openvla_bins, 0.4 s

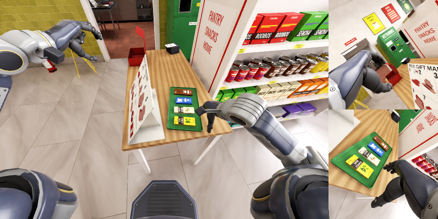R 195 45 513, 1 64 77, -1 -77 64, 96, tips 15 -11 123, 21 104 125, 4 106 125, -13 105 122, -28 103 103. L -255 -231 407, 24 -6 97, -24 96 12, 62, tips 15 -8 124, 24 -85 125, 6 -85 125, -10 -41 66, -21 -39 60. Base. Head 0 50. Camera 1347, 0 -64 -77

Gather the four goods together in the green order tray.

112 112 162 128 130 130 229 128 133 129 128 125 128 128 125 128 128 124 128 128 124 129 128 128 128 128 128 128 165 128 128 128 128 128 128 128 128 128 128 128 128 128 128 128 128 128 128 128 128
